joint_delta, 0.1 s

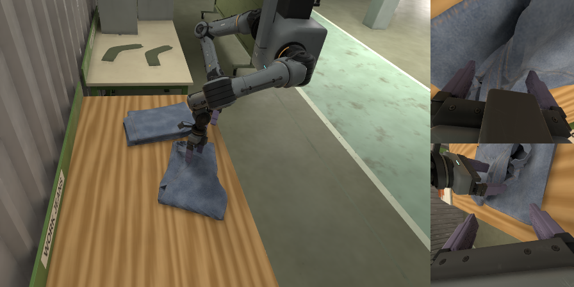R joints 62 44 -125 125 15 -26 -68, 294 13 932, 30 77 -57, 24 -64 -73, 92. L joints 86 23 -127 107 -59 -21 -47, 384 159 864, 10 12 -99, 64 76 15, 94. Torso joints 519. Base. Camera 592 1172 1810, -22 -74 -64, -97 19 12

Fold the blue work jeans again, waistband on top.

R499499500498501501499500 L492498496491508494494500
